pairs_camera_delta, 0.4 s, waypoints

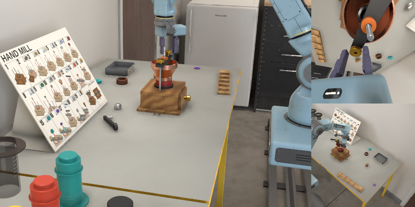R 29 -188 1552, -2 94 35, -91 13 -39, 37. Base. Camera 1312, 2 -94 -35

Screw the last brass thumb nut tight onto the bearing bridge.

position x=+11 y=+3 z=-9 rotation rx=+0.6 ry=-48.0 rz=-18.0 | base forward=+0 left=+0 turn_left=+0.0
